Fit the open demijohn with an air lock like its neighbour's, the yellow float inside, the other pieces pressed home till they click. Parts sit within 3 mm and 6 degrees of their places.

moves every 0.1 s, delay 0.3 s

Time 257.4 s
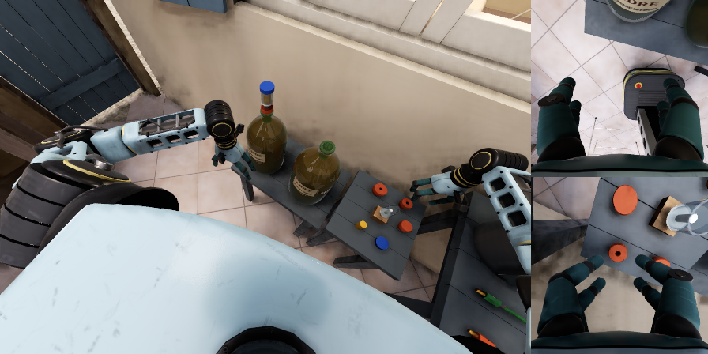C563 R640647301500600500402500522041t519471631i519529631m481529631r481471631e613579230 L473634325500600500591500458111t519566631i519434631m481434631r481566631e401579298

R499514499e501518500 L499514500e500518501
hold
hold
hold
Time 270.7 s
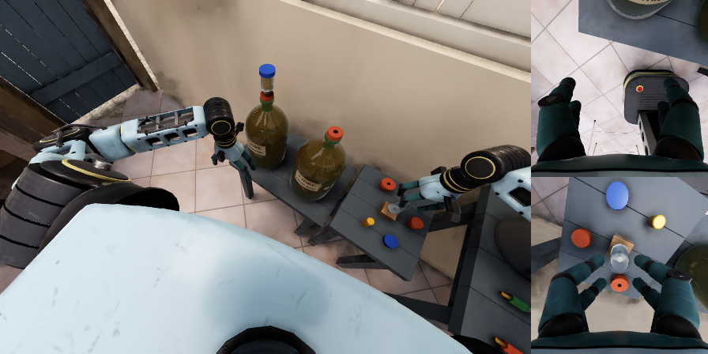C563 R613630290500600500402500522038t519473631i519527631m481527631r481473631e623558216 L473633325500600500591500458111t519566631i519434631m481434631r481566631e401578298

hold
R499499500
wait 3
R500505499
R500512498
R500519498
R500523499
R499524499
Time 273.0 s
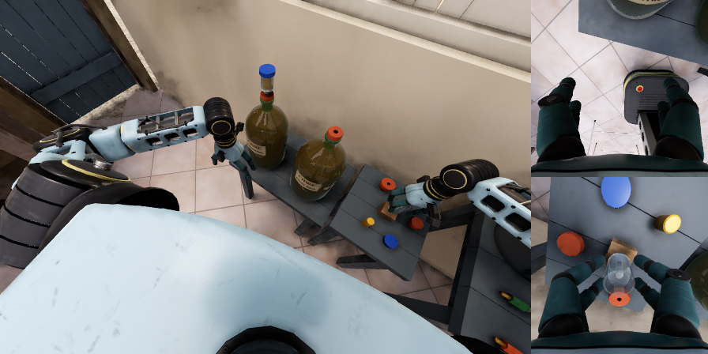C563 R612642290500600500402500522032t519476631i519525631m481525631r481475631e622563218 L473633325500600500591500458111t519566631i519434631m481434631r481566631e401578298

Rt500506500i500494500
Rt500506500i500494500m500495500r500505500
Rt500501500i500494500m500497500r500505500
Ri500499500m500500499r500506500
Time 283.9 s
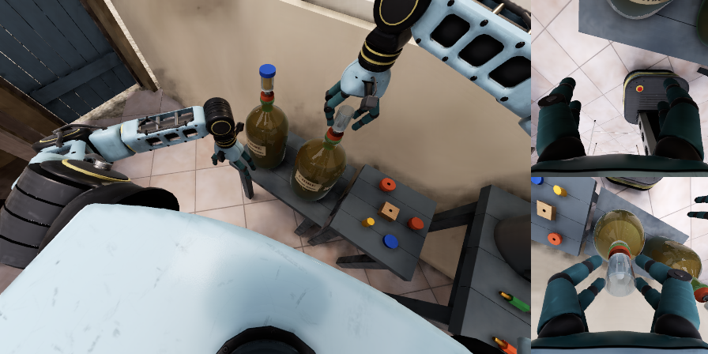C563 R548580327500600502402499522050t519467631i519533631m481532631r481467631e594537265 L473633324500600500591500458111t519566631i519434631m481434631r481566631e401578298

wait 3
R500500499
R500507499e500500500
R500515499
R501524499
R501530498
R500529498
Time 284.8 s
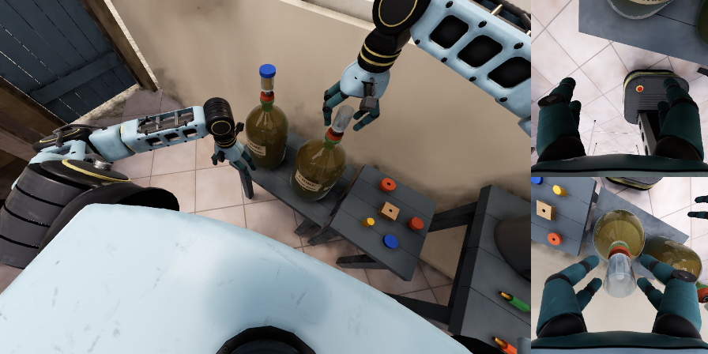C563 R548582327500600502402499522052t518466631i519535631m481534631r481466631e594537265 L473633324500600500591500458111t519566631i519434631m481434631r481566631e401578298

R500523498
R500513499
hold
hold
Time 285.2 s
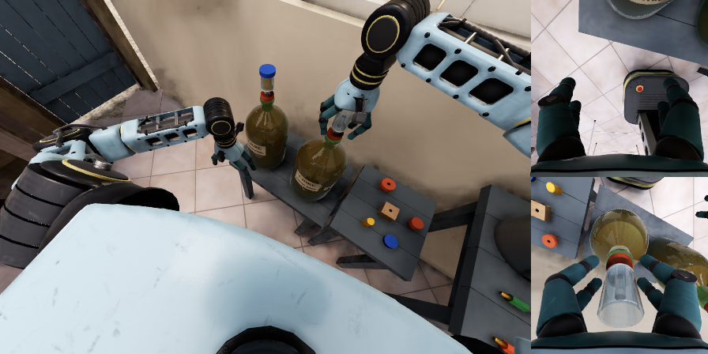C563 R548591327500600502402499522052t518466631i519535631m481534631r481466631e595541265 L473633324500600500591500458111t519566631i519434631m481434631r481566631e401578298

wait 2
Rt500505500i500495500m500495500r500505500
hold
Rt500505500i500495500m500495500
Rt500505500i500495500m500495500r500505500
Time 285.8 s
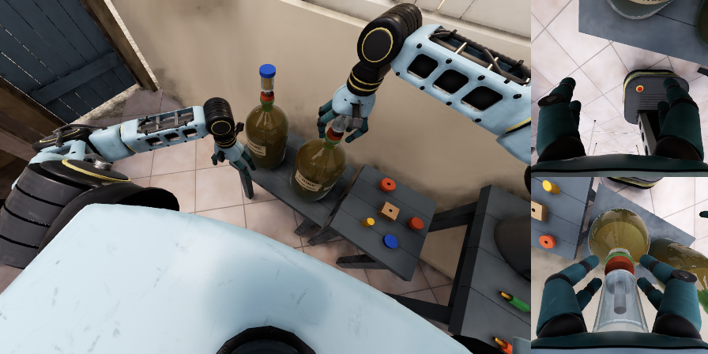C563 R548592327500600502402499522052t518466631i519535631m481534631r481466631e595542265 L473633324500600500591500458111t519566631i519434631m481434631r481566631e401578298

Rt500505500i500495500m500495500r500505500
Rt500505500i500495500m500495500
Rt500505500i500495500m500495500r500505500
Rt500505500i500495500m500495500r500505500
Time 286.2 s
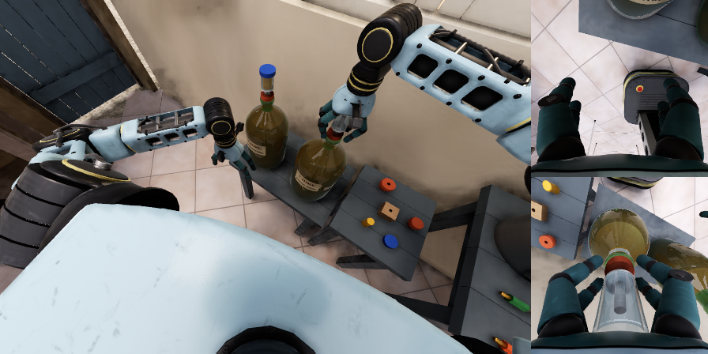C563 R548592327500600502402499522040t518473631i519529631m481528631r481471631e595542265 L473633324500600500591500458111t519566631i519434631m481434631r481566631e401578298

Rt500505500i500495500m500495500r500505500
Rt500505500i500495500m500495500r500505500
Rt501500500i500495500m500495500r500504500
Rt500499500i500495500m500499500r500504500
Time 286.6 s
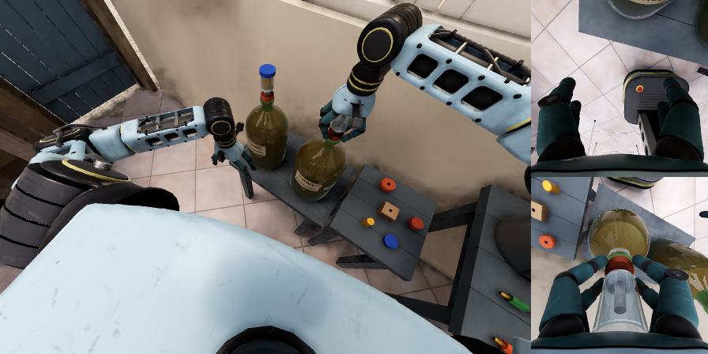C563 R548592327500600502402499522028t518479631i519523631m481523631r481477631e595542265 L473633324500600500591500458111t519566631i519434631m481434631r481566631e401578298

Ri500501500r500505500
Rt500507498i500493498m500492498r500507498
Rt500513496i500484494m500483494r500516494
Rt500514495i500479492m500479492r500519492
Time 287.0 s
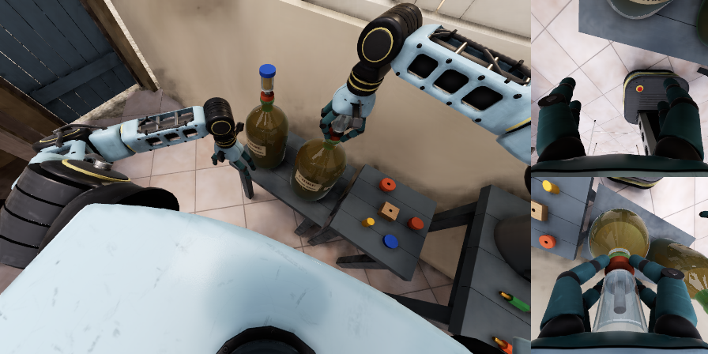C563 R548592327500600502402499522024t519479631i519520631m481520631r481480631e595542265 L473633324500600500591500458111t519566631i519434631m481434631r481566631e401578298

Ri500480492
Rm500481492
Ri500480492m500481492r500519492
Rt499512496m500480492
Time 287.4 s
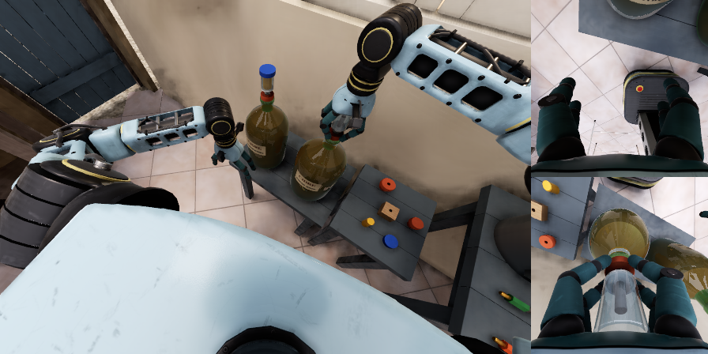C563 R548592327500600502402499522019t519483630i519518631m481518631r481483630e595542265 L473633324500600500591500458111t519566631i519434631m481434631r481566631e401578298

Ri500479491m500480491
Rt499513495m500479491r500520491
R501501499
R501505499r500521491
R501511499
R500514499
R501517499
R501517499
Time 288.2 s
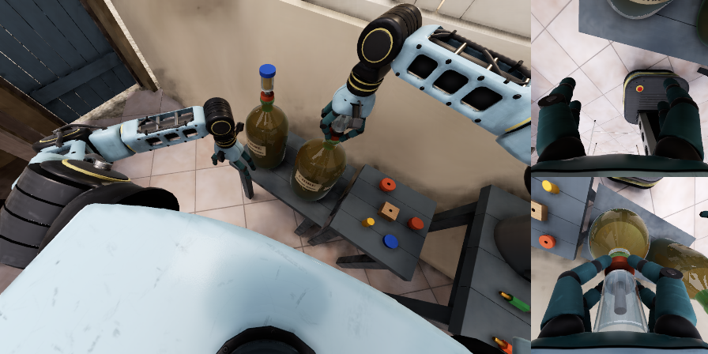C563 R548592327499600502402499522019t519483630i519518631m481517631r481483630e595542265 L473633325500600500591500458111t519566631i519434631m481434631r481566631e401578298

R501515499
R501507499
R501500499
R501499499
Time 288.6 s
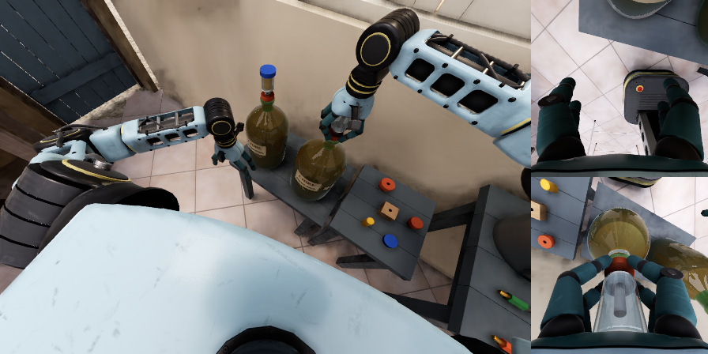C563 R548593328499600503402499522018t519483630i519517630m481517630r481483630e596543266 L473633325500600500591500458111t519566631i519434631m481434631r481566631e402578299

R501499499
hold
hold
hold
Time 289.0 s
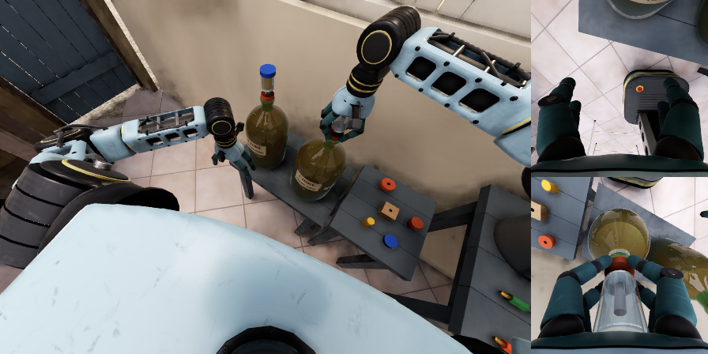C563 R548593327499600502402499522019t519483630i519518630m481517630r481483630e595543266 L473633325500600500591500458111t519566631i519434631m481434631r481566631e401578299

R500498499
R500497499
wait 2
Rt500510497i500484494m500484494r500515494
Rt500504499i500494498m500494498r500505498
Rt500499500i500501500m500501500r500499500
Rt500497500i500503500m500503500r500497500
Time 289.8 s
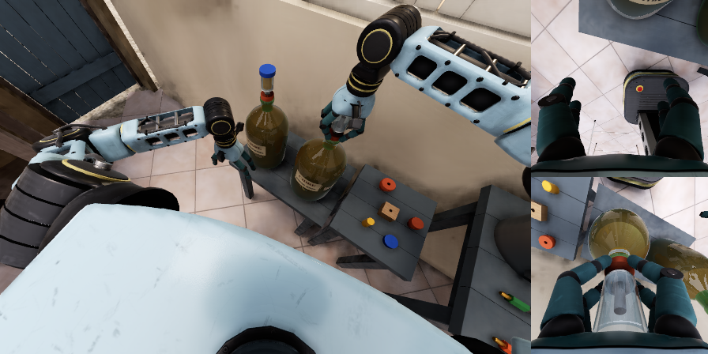C563 R548592327500600502402499522020t519482630i519519631m481518631r481482630e595543265 L473633324500600500591500458111t519566631i519434631m481434631r481566631e401577298

R501498499t500495500i500505500m500505500r500496500
Rt499485500i500515500m500516500r500485500
Rt499484500i500516500m500515500r500484500
Rt500490500i500511500m500511500r500489500
Rt500497500i500504500m500504500
hold
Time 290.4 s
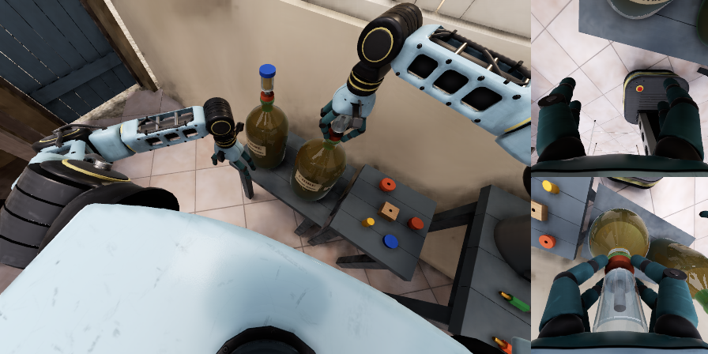C563 R548592327500600502402499522039t519472631i519527631m481527631r481473631e595542265 L473633324500600500591500458111t519566631i519434631m481434631r481566631e401578298

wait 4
R500498499
R500493499
R500485499e498489500
R500476499e498485499
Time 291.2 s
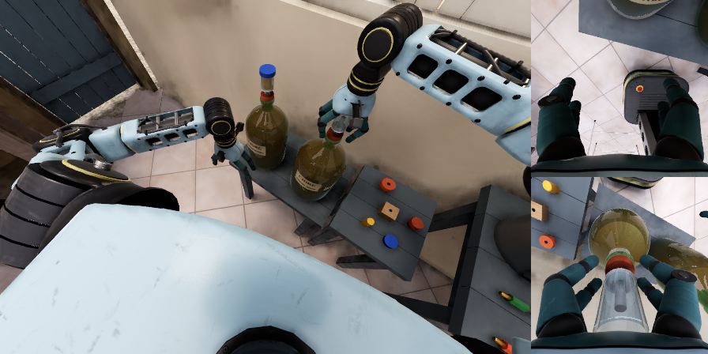C563 R548592327500600502402499522053t519466631i519534631m481534631r481466631e595542265 L473633324500600500591500458111t519566631i519434631m481434631r481566631e401578298

R500470498e497485500
R500472498e497488500
R500477498
hold
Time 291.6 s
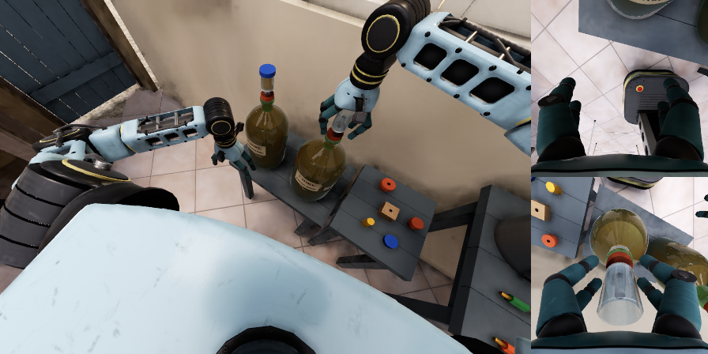C563 R548586327500600502402499522053t519466631i519534631m481534631r481466631e595539265 L473633324500600500591500458111t519566631i519434631m481434631r481566631e401577298

R501493499
R501497499
hold
hold
